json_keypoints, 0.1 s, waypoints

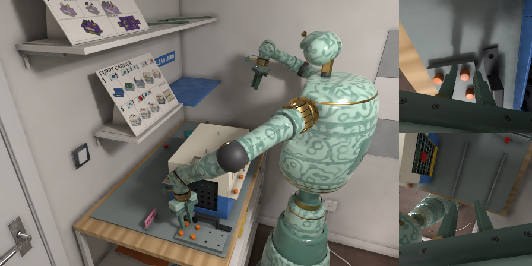R 443 -182 1278, 16 19 -97, 77 -64 0, 31. L 294 555 916, -13 2 -99, -9 -100 -1, 31. Base. Camera -286 1128 1728, 59 -67 -45, -76 -65 -1
{"right": {"points": [424.0, -204.5, 1393.8, 424.0, -165.5, 1277.5, 462.8, -197.9, 1277.6]}, "left": {"points": [308.8, 552.6, 1035.4, 291.5, 529.9, 916.1, 295.9, 580.2, 916.6]}, "base": [0.0, 0.0, 0.000]}

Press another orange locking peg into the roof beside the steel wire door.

{"right": {"points": [423.9, -204.3, 1393.8, 423.8, -165.5, 1277.4, 462.8, -197.6, 1277.7]}, "left": {"points": [309.5, 552.2, 1035.6, 292.6, 530.0, 916.2, 296.9, 580.3, 916.9]}, "base": [-0.1, -0.1, 0.000]}
